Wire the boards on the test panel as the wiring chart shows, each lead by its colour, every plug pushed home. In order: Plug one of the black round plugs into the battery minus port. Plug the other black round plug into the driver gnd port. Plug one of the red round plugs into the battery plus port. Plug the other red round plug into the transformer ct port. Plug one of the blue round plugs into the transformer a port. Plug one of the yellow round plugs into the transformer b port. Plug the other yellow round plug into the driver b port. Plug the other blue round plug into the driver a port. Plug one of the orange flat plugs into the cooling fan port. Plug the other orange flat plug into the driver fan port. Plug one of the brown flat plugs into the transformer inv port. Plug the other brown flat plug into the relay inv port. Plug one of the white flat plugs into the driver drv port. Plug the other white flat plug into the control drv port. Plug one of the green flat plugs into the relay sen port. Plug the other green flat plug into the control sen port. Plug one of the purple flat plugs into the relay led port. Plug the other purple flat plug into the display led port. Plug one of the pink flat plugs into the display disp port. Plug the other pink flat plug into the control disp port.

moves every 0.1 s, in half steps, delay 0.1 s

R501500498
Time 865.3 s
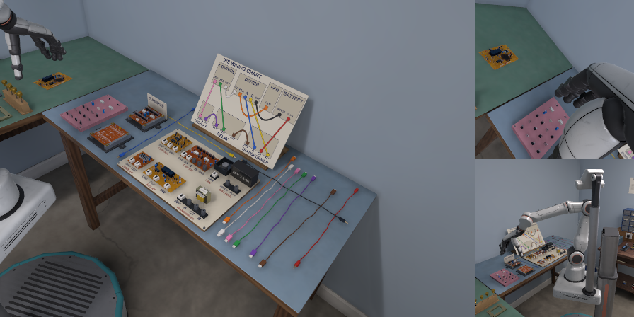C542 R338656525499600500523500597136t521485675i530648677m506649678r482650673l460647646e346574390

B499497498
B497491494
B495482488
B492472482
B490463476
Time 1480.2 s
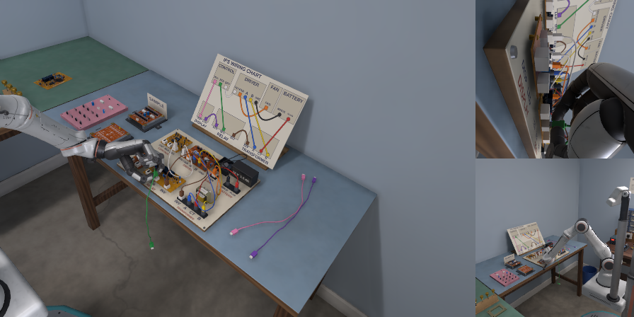C542 R453718459572551453565473570000t519553653i526581656m509564589r485561579l469560572e372613396

R499510496494494492500
R501508494497494497500
R501508492503496503500
hold
hold
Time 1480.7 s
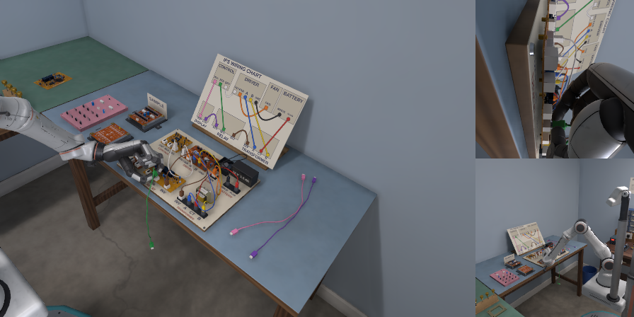C542 R453718459575548455562471573000t518554653i526581656m509564589r485561579l469560572e372613396

R502506493
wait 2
R502502496500500500500t502504499i501494497
R500498497502500499500t499500500i500499500
R500498497t500499500i500501500
R500498497t500498500i500502500
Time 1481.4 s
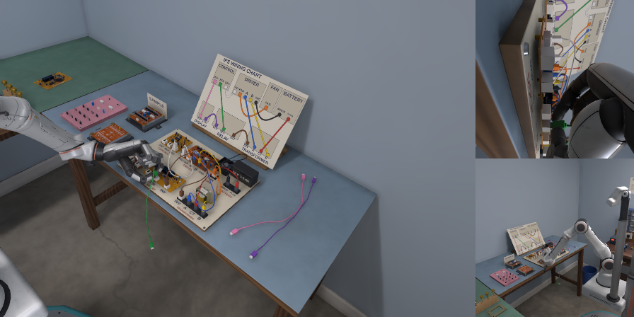C542 R453718459575549456562470572000t517552653i526582657m509564589r485561579l469560572e372613396

Rt501498500i500502500
R502498499498500501500t501497500i500502500
R502494499490498503500
R503488497479498506500t502498500i500501500m500499504r500499502l500499502
R503484497476498509500t503499501i499501500m500499508r500500505l501496504
R503484497475498510500t504499501m500499508r500498506l500498506
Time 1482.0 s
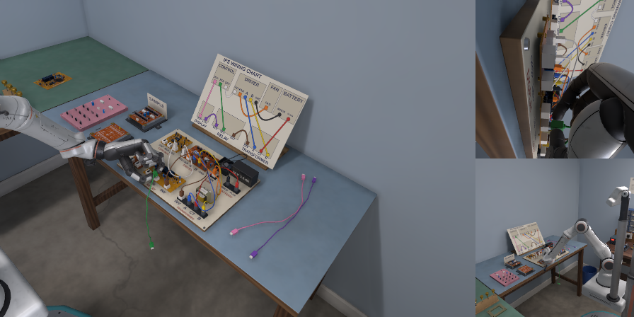C542 R453717459574547452562478575004t519549653i526585657m509564590r485561580l469559572e372613395

R503486497476498509500t503499501m500500508r501495506l502497505
R503486497481498508500t502499501m500500503r500496506l501499507
R503484495490500503500m500500503r500499507
R503482495t501500500m500500503l500501504
R502488496500500500500r500500503l501500502
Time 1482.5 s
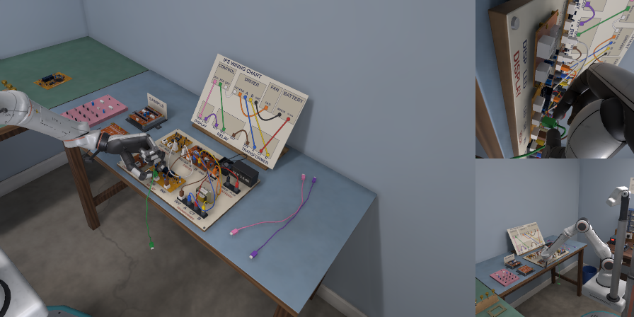C542 R454713459572542445562497578006t523547655i525586657m509563600r486557590l469555582e372611393

Rt501500500m500500503
Rr500500501
Rm500500502
Rm500500502
hold
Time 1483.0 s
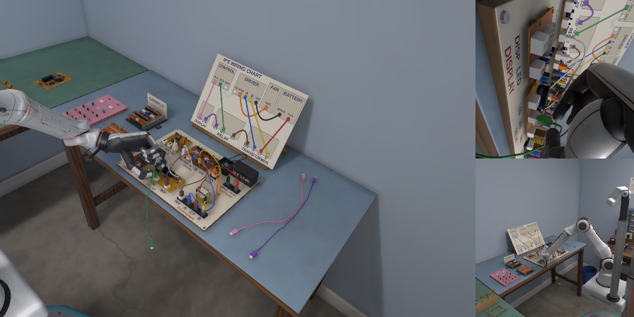C542 R454712458572542445562497579006t524547655i525586657m509562604r486557594l470555584e372611393

hold
R499498498t500504500i500496500
R497498497t500505500i501495500
Ri501495500
Rt500504500i501495500
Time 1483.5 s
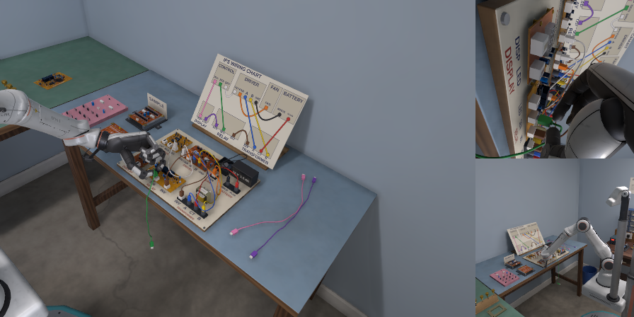C542 R454712458572542445562497579000t524551655i526582657m509562605r486557594l470555584e372611393

Ri500495500
Rt500503500i500495500
Rt500504500i500500499
Rt500500499i500501499
Rt501509495i502489495m499500498r500500498l500500499
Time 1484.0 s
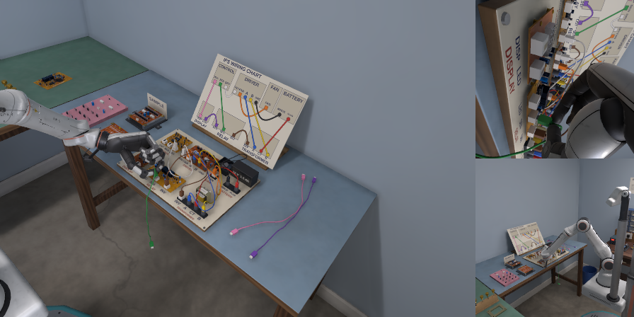C542 R454712458572542445562497579000t524554655i526578657m509562605r486557594l470555584e372611393

Rt501507496i502490496m500499496r500501496l500501497
Rt501503498i501494498m500500495
R499500498500500503500t500502499i500497499
Rm500500499
R499500496500500500500
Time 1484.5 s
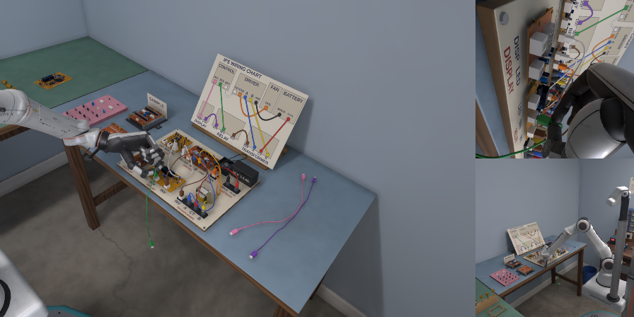C542 R454712459572543445562497579000t524555654i526576656m509562600r486558590l469556581e372610392

Ri501496498
hold
R500500497
R500502497
R502506496503500497500
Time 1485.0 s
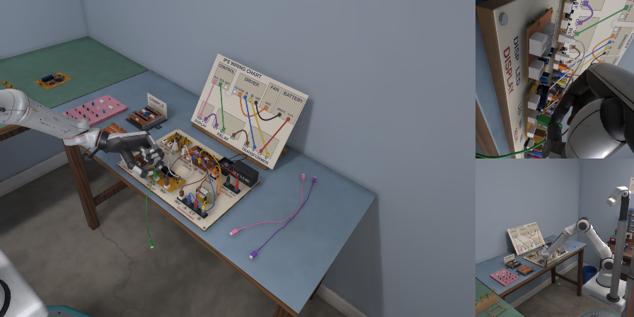C542 R454712458572542445562497578000t524555654i527576656m509562601r486558590l469556581e372610392

R502512496505500496500
R501516494506500495500
R499520493506500495500
R499524493505500496500t503504499
R499528493503500495500
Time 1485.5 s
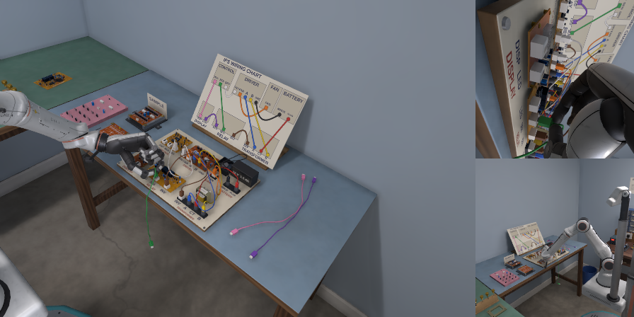C542 R454713459573543447562490578000t522555654i526577657m509562601r486558590l469556581e372611393

Rt504505498i501494497m500500499r500500499l501500499
hold
Rt507506498i501491496r500500498
hold
Rt508507498i502490496m500500499l500500499
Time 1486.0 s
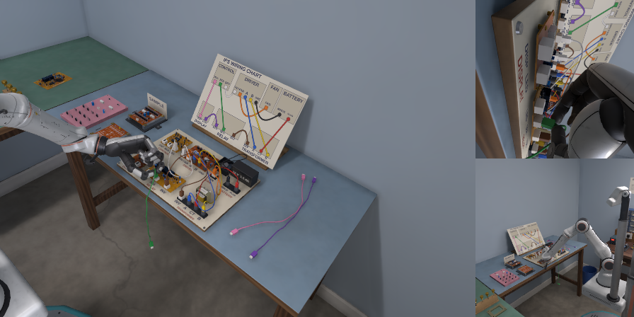C542 R454714459574543448561487578000t518555653i526578657m509562600r486558588l470556580e372612394

hold
Rt508508498i502490495r500501499
R501508492t507503499i501495496m499500501r500500501l501500501
R501504492t506496500i499504498m499500503r500500503l500500502
Rt506492501i499509499r500499506l501498504
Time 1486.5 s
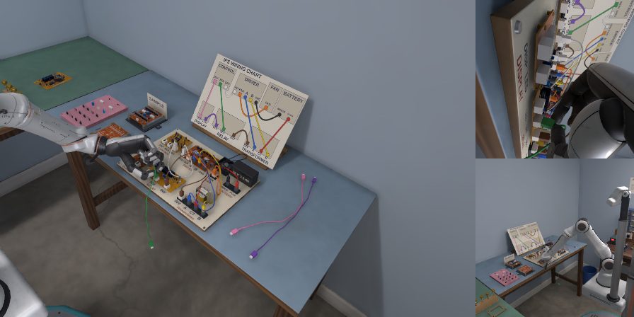C542 R454714459574543448561488578000t519555653i526578657m509562600r486558588l470556580e372612394

Rt506491502i499509500m500500503r500500503l500499503
Rt504493502i499507501m500500503r500500503l500500503
R497496500t501498501i500502501m500500503
R489488506i500499500
R482480512501500502500
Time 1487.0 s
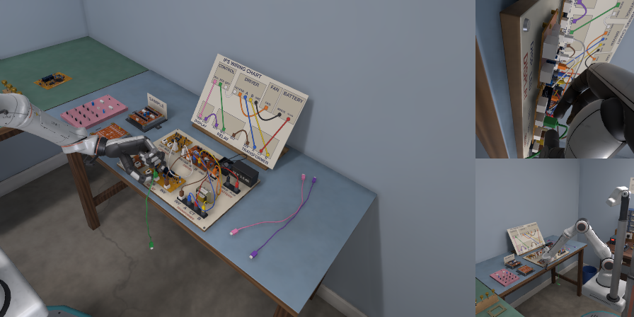C542 R454715458574542448561488578009t525545655i525589657m509562605r486557594l469556585e372612394

R479468515
R480460514503500500500
R479448515
R477446513
R487464506
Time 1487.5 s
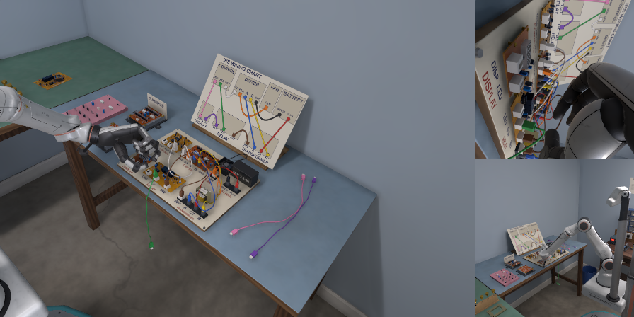C542 R448705463574543449561487578008t525546655i525588657m509562605r486557594l469556585e369609391

hold
R500500497
hold
hold
R495494494i499500500
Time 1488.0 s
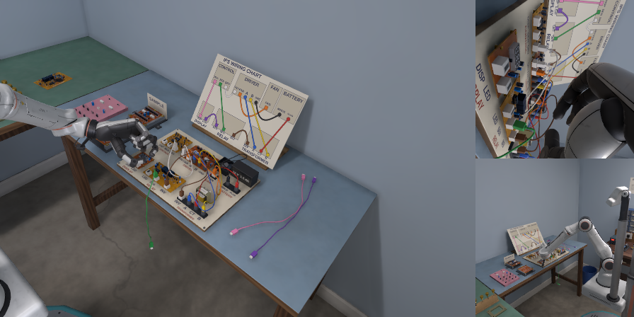C542 R447702464574543449561487578008t525546655i525588657m509562605r486557594l469556585e368608390

R471480477500496500500
R443468456500492500500
R430478439500492500500
R429502429498492501500
R434524428498492501500
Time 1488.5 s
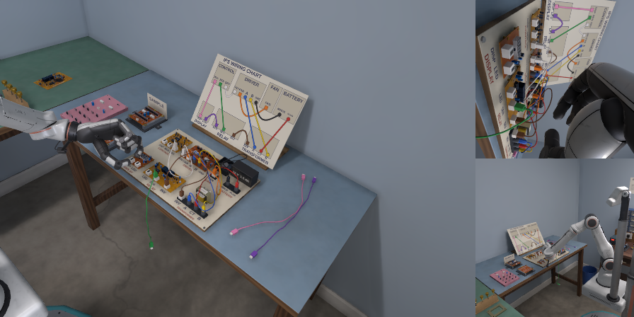C542 R433698452578543454556487582008t525546655i525588657m509562605r486557594l469556585e362601377

R439540428498492501500
R451560439498494501500
R461578452498494501500
R477592472498494501500
R490600485498492501500
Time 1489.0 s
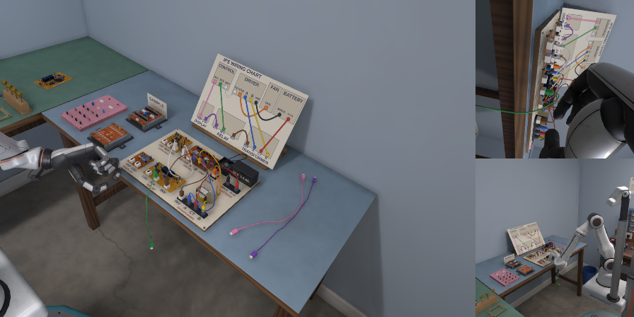C542 R420716439581543461549487587008t525546655i525588657m509562605r486557594l469556585e358601378

R498602494498492501500
R499600496498492501500t499499500
R500602497500492503500
R500600497500490503500
R502600496500490503500
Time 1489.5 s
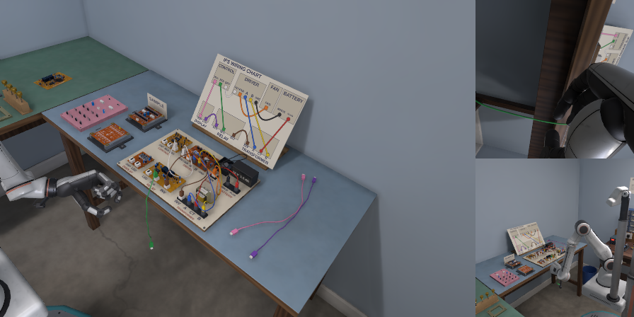C542 R420744439584542466542489590008t524545655i525588657m509562605r486557594l469556585e356616401

R504596499501490502500
R511598501501490502500
R518596503501490502500
R522586505500490503500
R522574505500490503500
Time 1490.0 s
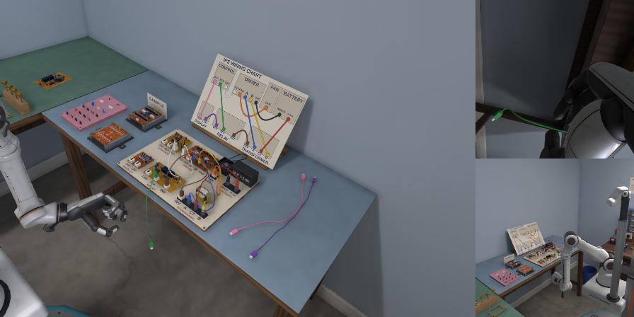C542 R423767440586542472535489593008t524545655i525588657m509562605r486557594l469556585e358634417

R515542503
R506512501
hold
hold
hold
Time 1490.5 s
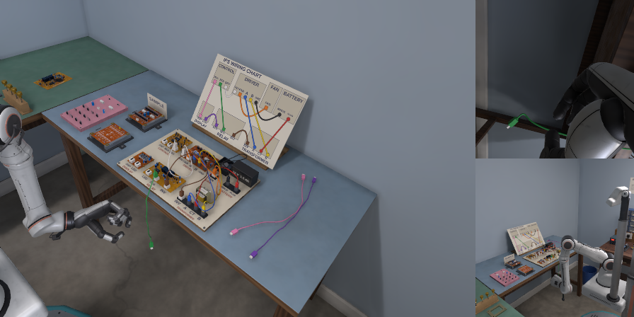C542 R426775441587543475532489594008t524545655i525588657m509562605r486557594l469556585e362644422

hold
R506514501489506493500
R509532505477512488500
R509540505473516486500
R509538505473516486500
R509536505471514487500
